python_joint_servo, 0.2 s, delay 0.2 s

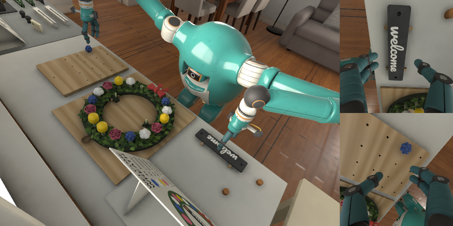R joints 109 122 -69 103 -69 94 -23, 404 -513 896, 0 2 -100, -83 -55 -2, 58, tips 0 -38 145, 12 37 147, -12 37 146. L joints 139 114 -93 141 -72 89 55, 339 319 844, -1 0 -100, 100 2 -1, 80, tips 0 49 146, 12 -48 147, -12 -48 147. Torso joints 295. Base. Camera 855 368 1413, -57 -37 -74, -68 71 16
right.servo_j([1.899, 2.121, -1.205, 1.792, -1.212, 1.648, -0.409])
right.gripper.move(0.058)
right.move_thumb(0.000, -0.038, 0.145)
right.move_index(0.012, 0.037, 0.147)
right.move_middle(-0.012, 0.037, 0.146)
left.servo_j([2.422, 1.998, -1.629, 2.461, -1.258, 1.547, 0.966])
left.gripper.move(0.080)
left.move_thumb(0.000, 0.049, 0.146)
left.move_index(0.012, -0.048, 0.147)
left.move_middle(-0.012, -0.048, 0.147)
torso.move(0.295)
base.move(0.000, 0.000, 0.000)

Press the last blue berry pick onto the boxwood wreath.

right.servo_j([1.823, 2.138, -1.286, 1.673, -1.233, 1.542, -0.535])
right.move_thumb(0.000, -0.038, 0.146)
right.move_middle(-0.012, 0.038, 0.146)
